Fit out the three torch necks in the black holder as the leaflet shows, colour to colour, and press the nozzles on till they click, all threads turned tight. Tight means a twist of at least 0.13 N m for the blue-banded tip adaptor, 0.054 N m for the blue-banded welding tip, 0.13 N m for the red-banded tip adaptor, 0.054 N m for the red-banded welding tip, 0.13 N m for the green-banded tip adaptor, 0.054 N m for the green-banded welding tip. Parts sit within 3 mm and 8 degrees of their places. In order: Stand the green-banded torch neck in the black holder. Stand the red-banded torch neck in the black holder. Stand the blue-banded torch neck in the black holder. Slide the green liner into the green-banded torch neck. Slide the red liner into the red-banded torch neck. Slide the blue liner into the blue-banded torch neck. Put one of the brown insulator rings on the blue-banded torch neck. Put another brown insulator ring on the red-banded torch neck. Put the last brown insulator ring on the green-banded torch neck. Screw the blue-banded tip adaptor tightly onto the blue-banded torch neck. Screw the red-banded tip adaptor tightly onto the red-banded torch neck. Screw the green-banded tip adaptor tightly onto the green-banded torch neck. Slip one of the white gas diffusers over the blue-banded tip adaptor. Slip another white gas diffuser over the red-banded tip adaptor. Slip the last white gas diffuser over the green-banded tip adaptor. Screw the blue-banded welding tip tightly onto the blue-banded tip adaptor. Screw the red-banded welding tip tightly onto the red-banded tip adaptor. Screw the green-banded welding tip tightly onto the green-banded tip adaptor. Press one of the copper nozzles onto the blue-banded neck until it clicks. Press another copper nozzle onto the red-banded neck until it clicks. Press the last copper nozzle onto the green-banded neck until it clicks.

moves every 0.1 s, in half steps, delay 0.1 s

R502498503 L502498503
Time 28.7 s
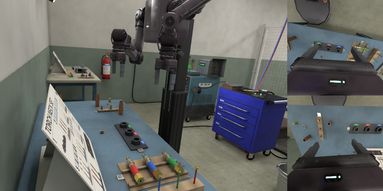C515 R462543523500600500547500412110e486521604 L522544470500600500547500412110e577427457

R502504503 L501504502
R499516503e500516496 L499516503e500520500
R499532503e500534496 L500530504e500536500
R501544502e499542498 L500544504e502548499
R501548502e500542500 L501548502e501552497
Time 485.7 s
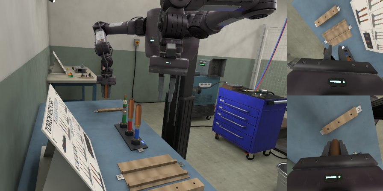C515 R446579533500600500600500499026e423478598 L514539392500600500403500524020e583458414

R566438406500454500500e481474370
R565438404499452498500e496450363
R563440405499452498500e511430365
R564440407500454500500e526434372
R562444411500456500500e539436385
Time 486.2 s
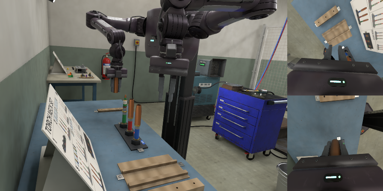C515 R463563506500600500590500544026e420467562 L514539392500600500403500524020e583458414

R558452416500458500500e546448400
R549470428499464498500e542476421
R538488445499472498500e535492440
R522504467497482499500
R509514487497488499500
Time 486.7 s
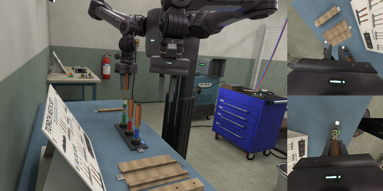C515 R477554486500600501570500571026e430456536 L514539392500600500403500524020e583458414

R503512501
hold
hold
hold
hold
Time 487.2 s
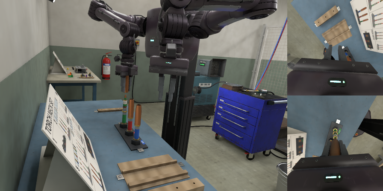C515 R477557485500600500568500574026e431457534 L514539393500600500403500524020e583458414

hold
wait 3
R500498504
R499498506
hold
hold
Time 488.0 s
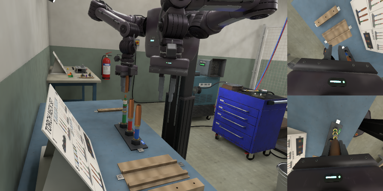C515 R477557485500600500568500573026e431457534 L514539392500600500403500524020e583458414

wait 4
R502520503
R504540502
R504544502
R501538502
R501530502
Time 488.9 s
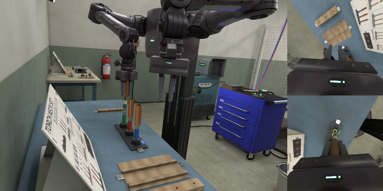C515 R478564485500600500568500573026e431462533 L514539392500600500403500524020e583458414

R500520504
R500508504
hold
hold
R499516503
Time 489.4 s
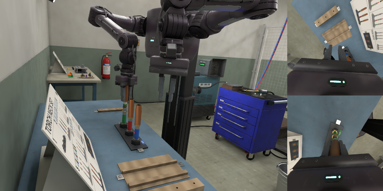C515 R478569485500600500568500574026e432465532 L514539392500600500403500524020e583458414

R499534503
R501538502
R501534502e510516486
R499526503
R500520504
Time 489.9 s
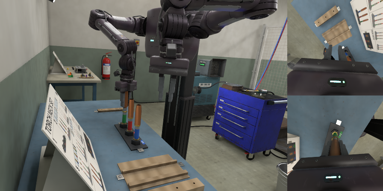C515 R478577485500600500568500573026e433469530 L514539392500600500403500524020e583458414

R502516503
R502518503500500500500
R501518502
R500520504
R502516503
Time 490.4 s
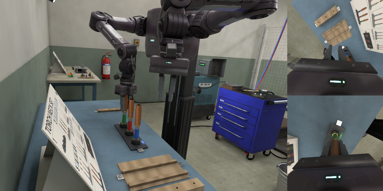C515 R477581485500600500568500573026e434472529 L514539393500600500403500524020e583458414

hold
R502512503
hold
hold
R502506503
R502500503500500500514
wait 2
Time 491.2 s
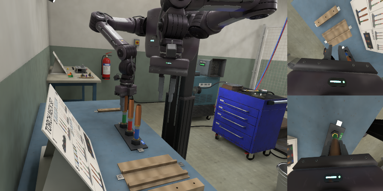C515 R477582485499600500568500573026e434472529 L514539392500600500403500524020e583458414

hold
hold
hold
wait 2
R499474503
R499446503
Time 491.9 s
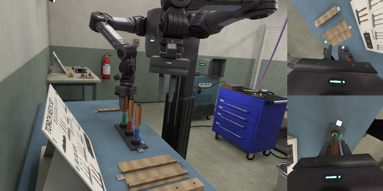C515 R478582485500600500568500573040e434472529 L514539392500600500403500524020e583458414

R499430503
R502426503500500500520e496454509
R502426503e496450512
R497430507
R483446525
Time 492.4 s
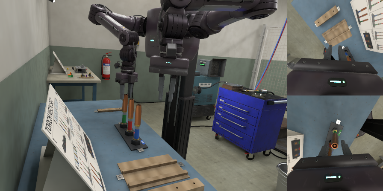C515 R478564485500600500568500573041e432461532 L514539392500600500403500524020e583458414

R464462549
R446474572
R433480588
R438488585e471486599
R450492567e481488583
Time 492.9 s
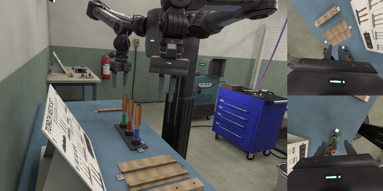C515 R466553499500600500568500573060e424455552 L514539392500600500403500524020e583458414

R467494545e488498560
R480498529e493502538
R491500515e498498515
hold
hold
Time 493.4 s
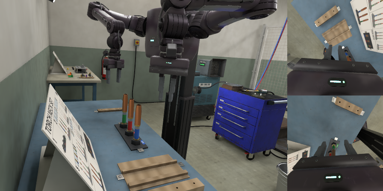C515 R458552511500600500568500574060e421453567 L514539392500600500403500524020e583458414

hold
hold
hold
hold
hold
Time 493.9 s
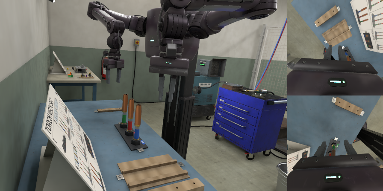C515 R458552511500600500568500573060e421453567 L514539392500600500403500524020e583458414

hold
hold
hold
hold
hold
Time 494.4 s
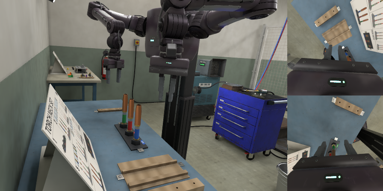C515 R458552511500600500568500573060e421453567 L514539392500600500403500524020e583458414

done
